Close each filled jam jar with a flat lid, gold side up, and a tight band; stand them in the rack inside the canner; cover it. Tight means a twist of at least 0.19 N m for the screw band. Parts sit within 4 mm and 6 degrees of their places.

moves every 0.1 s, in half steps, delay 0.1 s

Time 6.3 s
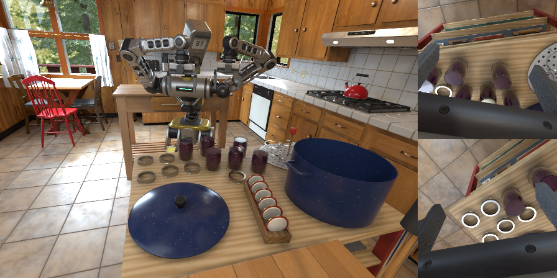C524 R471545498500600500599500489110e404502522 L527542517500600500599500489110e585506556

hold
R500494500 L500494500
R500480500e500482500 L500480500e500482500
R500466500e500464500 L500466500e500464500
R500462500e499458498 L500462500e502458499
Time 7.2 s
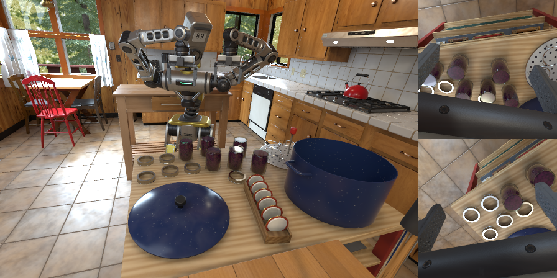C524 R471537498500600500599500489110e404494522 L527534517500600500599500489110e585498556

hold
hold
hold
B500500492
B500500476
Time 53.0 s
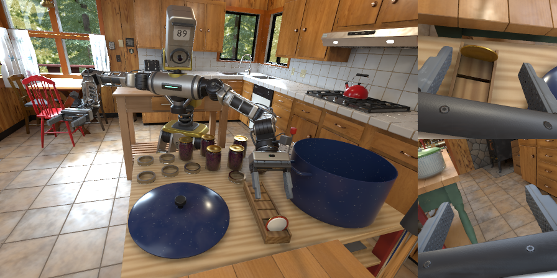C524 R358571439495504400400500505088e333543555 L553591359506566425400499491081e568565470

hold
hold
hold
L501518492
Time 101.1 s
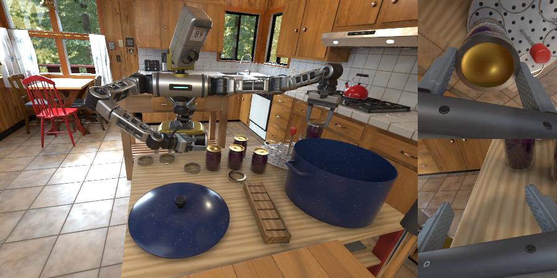C524 R496599465583526548550500414088e390549456 L623565459500600501430499571069e592535519

hold
hold
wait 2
L499496498
hold
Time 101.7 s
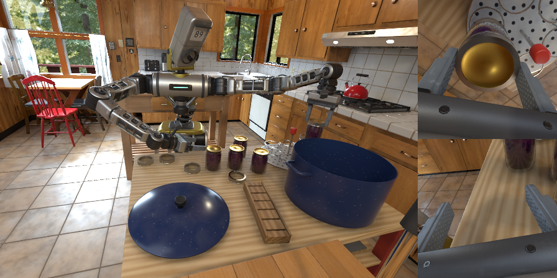C524 R496598465583526548550500414088e390549456 L623564459500600500429499571069e592535519

hold
hold
L498516501
L498540501
L501562502
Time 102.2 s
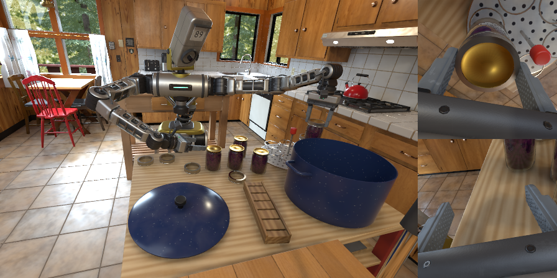C524 R496598465583526548550500414088e390549456 L623567459500600500430499571069e593536521

L501572502
L501570502
L500562500
L498550501
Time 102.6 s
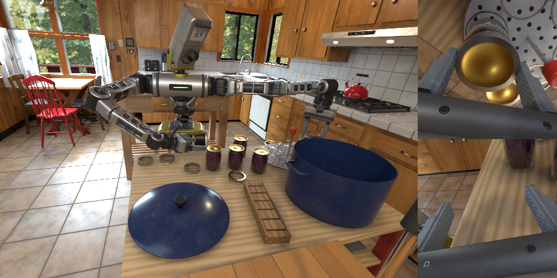C524 R496599465583526548550500414088e390548456 L623583459500600500429499571069e594541524

L498540501
L500526500
L500516500
hold
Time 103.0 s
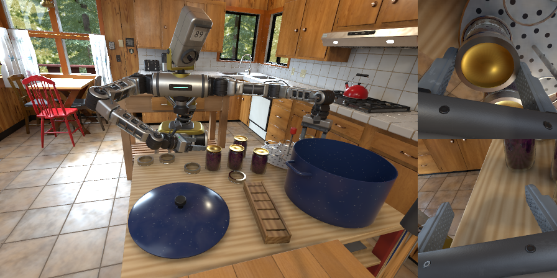C524 R496598465583526548550500414088e390548456 L623591459500600500429499571069e594542525

hold
hold
L500502500500498500515
hold
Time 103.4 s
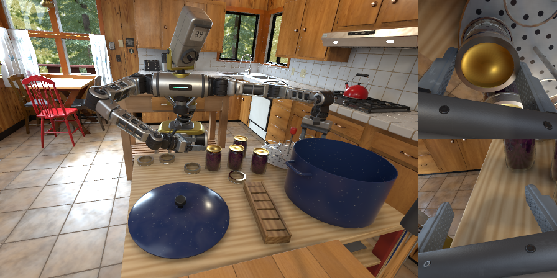C524 R496598465583526548550500414088e390549456 L623592459500600500429500570085e594542525

L500500500500500500500
hold
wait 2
R501478494500504500500 L500476500
R503452480500512503500 L497448500
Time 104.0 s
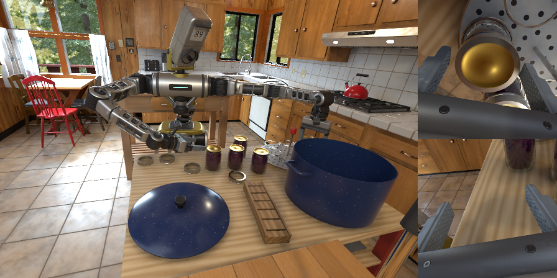C524 R496597465584526548549500413088e389548456 L623590459500600500429500570084e594542525

R506428454497532507500 L484418495500496500500
R507428428497550507500 L464402484500492500500
R508484413498560501500 L429418470500484500500
R509548410501560494500 L401450458500478500500e494480477
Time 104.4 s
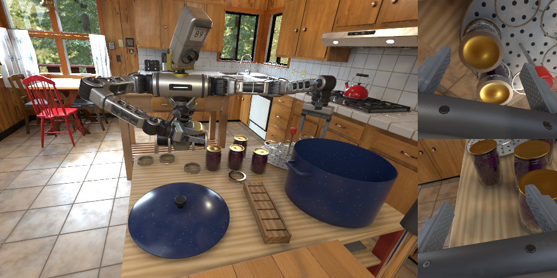C524 R498586451594530517518500402088e382541459 L614572456500600499424500565084e593538521

R505572432503544493500 L385474450502474499500
R499560461501526494500 L380484451501474502500
R498534484498512497500 L380498451501474502500
R499512496499504498500 L382512450500472500500
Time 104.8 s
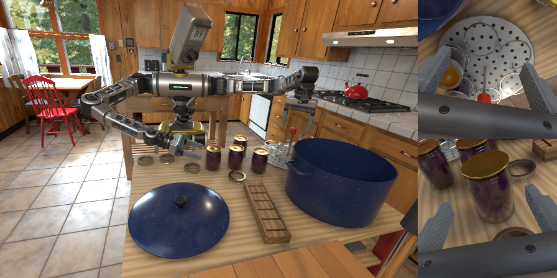C524 R499597441596526496496500400088e380558461 L589568445500600500413500550084e591536513

L383528451500474500500
R500502500 L387540453500474503500e476502446
L387548453500474503500e472502448
L390550454500474500500
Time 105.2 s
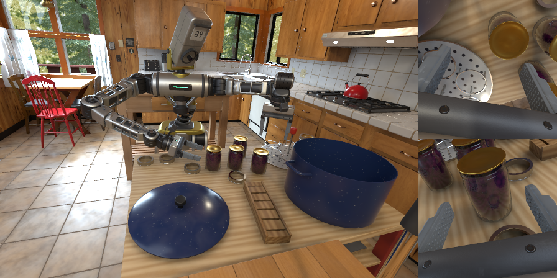C524 R499598441597526495495500400088e380559461 L564576434500600500405500531084e585536501

L394558456500476500500
L401568458498478501500
L418586465498482501500
L438598473500486500500
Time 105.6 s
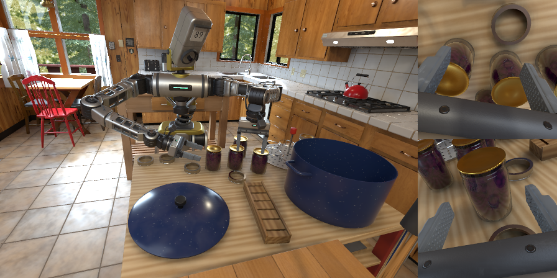C524 R499598441597526495495500400088e380559461 L542591426500600500401500516084e577541489

L460586482500490500500
L476562490498494501500
L489530495
hold
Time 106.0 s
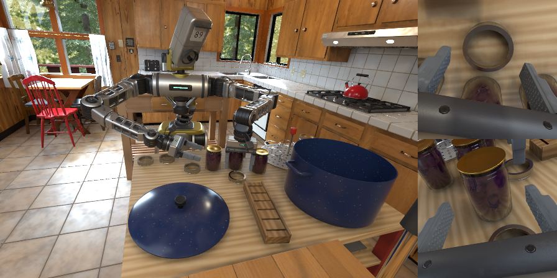C524 R499598441597526495495500400088e380559461 L536605423500600500401500510084e573547485

L500500500
hold
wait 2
R516504498 L503510500
R533508498 L503520500
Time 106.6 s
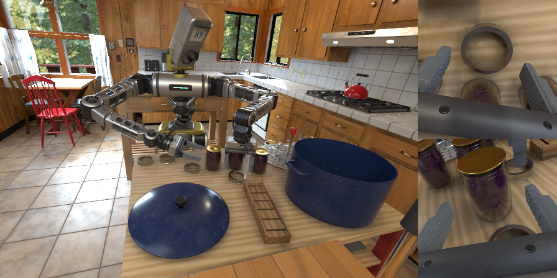C524 R500598441597526495495500400088e381560461 L536606423500600500401500511084e573547485

R549512499 L502532499
R556514496 L500538500
R549514496 L498532501
R538510497 L500520500
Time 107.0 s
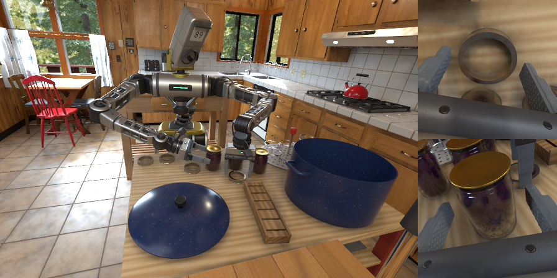C524 R511601440597526496496500400088e391563458 L536613423500600500401500511084e573550485

R524506500 L500512500
R516504501 L500510500
R507502500 L500506500
hold
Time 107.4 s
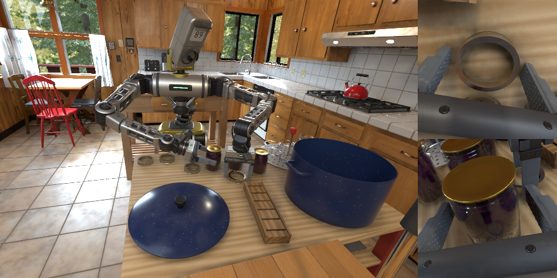C524 R515602440597526496495500400088e395565458 L536615423500600500401500510084e572551485

hold
R500500500500500500466 L500500500500500500473
hold
hold
hold
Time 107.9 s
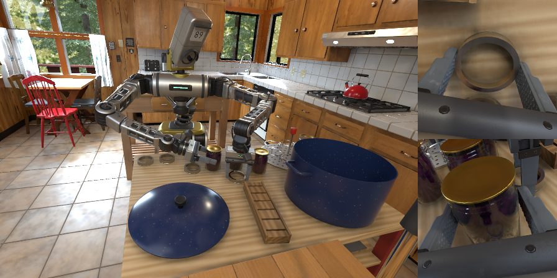C524 R515602440597526495495500400067e395565458 L536615423500600500401500510070e572551485

hold
hold
L500478500
L500452500
L500422500
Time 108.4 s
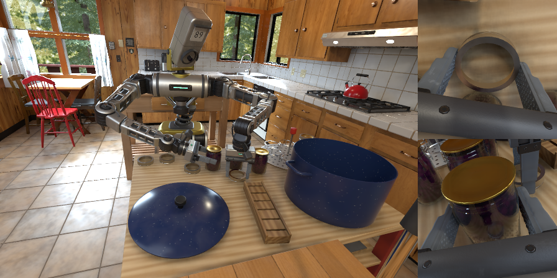C524 R515602440597526495495500400067e395565458 L536608423500600500401500511070e573549485

L498402501500496500500
L487394507500474497500
L473400514503448493500e487450489
L461428521501424492500e481456484
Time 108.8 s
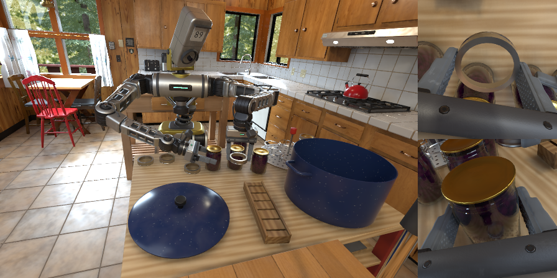C524 R515602440597526496495500400067e395565458 L533588425502600500400502490070e572540484

L453458527500404490500
L448478530499396488500
L447486529495394486500
L447492529492394486500
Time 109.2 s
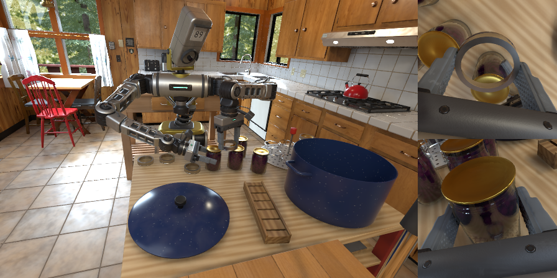C524 R515602440597526496495500400067e395565458 L522582431510599502434508425070e567535480

L447494529491394487500e468478479
L448498528488394487500e463466480
L451506528488400487500e463462483
L462522523490422490500e468472486
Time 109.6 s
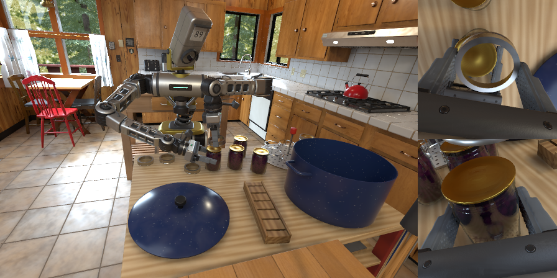C524 R515602440597526495495500400067e395565458 L510582438519598505514503401070e560528476

L475532513493450493500e481490491
L489522505496476498500
hold
hold
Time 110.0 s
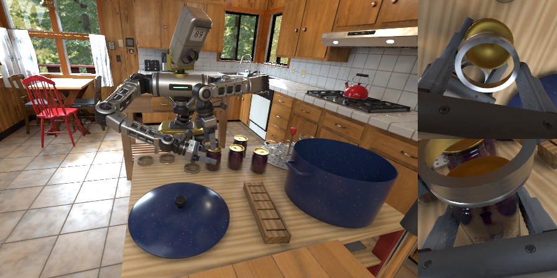C524 R515602440597526495495500400067e395565458 L508586439520598506530500405070e557527475

L500500500500500500500
hold
L503502500
L507512503
L512520503
L512518503
